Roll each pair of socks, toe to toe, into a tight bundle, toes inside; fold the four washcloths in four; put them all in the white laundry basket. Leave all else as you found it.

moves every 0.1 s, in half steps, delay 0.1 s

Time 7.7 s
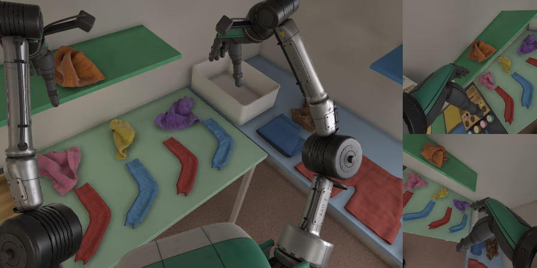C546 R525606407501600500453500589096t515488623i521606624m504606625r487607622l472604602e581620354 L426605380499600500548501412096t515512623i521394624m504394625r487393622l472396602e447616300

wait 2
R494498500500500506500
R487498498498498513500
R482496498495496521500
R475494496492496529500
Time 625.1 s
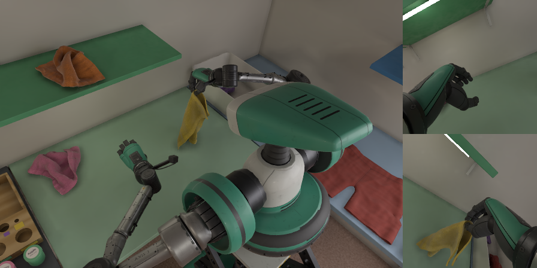C546 R510681480484596522445473579001t514540623i521556625m504556624r488552622l473554609e605670483 L458722432485578560558557442044t515483624i521424626m504424626r487424622l472422609e458691306

R508502520500518500500 L527482508513496482500
R505500520501518499500 L528482509512494483500
R505500520501518499500 L528482509512494483500
R505500520500518500500 L528480509512494483500
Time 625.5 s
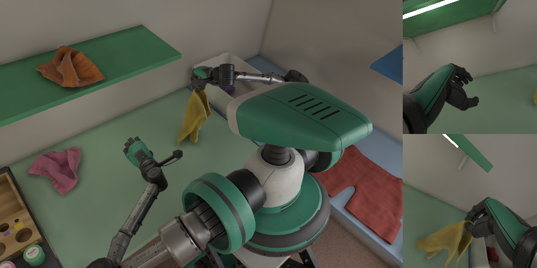C546 R512682484488596524456473585001t514540623i521556625m504556624r488552622l473554609e603670483 L465718434492573567568554450044t515483624i521424626m504424626r487424622l472422609e459695308

R506502519500518500500 L529480511512494481500
R507502516500516500500 L535480514512494481500e504528521
R504500516500514500500 L536480515513494482500
R504500516500514500500 L538478520515494481500
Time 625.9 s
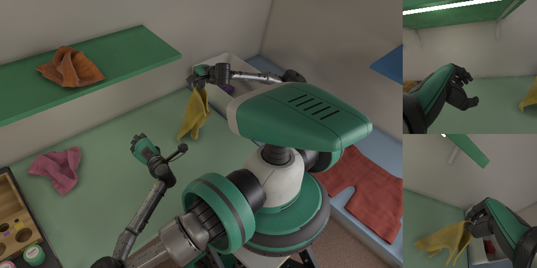C546 R513682488491596525467473590001t514540623i521556625m504556624r488552622l473554609e601670483 L471713437498568574577548458044t515483624i521424626m504424626r487424622l472422609e461701311

R504500513503512500500 L540478523513496479500
R504500513501512499500e499492501 L542478521512496481500
R505500514500512500500 L542478521515494481500
R505500514500512500500 L542478521515492481500
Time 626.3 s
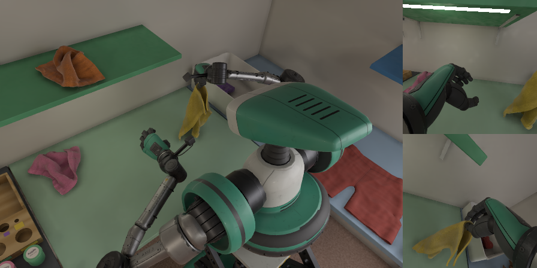C546 R514682492493596527476472593000t514540623i521556625m504556624r488552622l473554609e600669483 L480708442505559580585540465044t515483624i521424626m504424626r487424622l472422609e464710319

R504500513500512500500 L539480521513494479500
R504500513500512500500 L539478521513494479500
R504500513500512500500e496488501 L540480523513494482500e531536548
R504500513500512500500e497482500 L543478523513494482500e532534549
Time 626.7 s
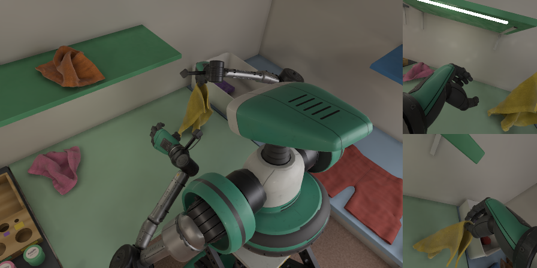C546 R515682495496596527484473595000t514540623i521556625m504556624r488552622l473554609e598669483 L488704447509549587592530474044t515483624i521424626m504424626r487424622l472422609e471720328

R505500514500514500500e497484500 L540478523515494481500e537532548
R504502513500514500500e494486500 L539480524513494479500e541530547
R501500510500510500500e494486500 L536482527512494481500e541526550
R501498507500506500500e500486500 L531482531512496483500
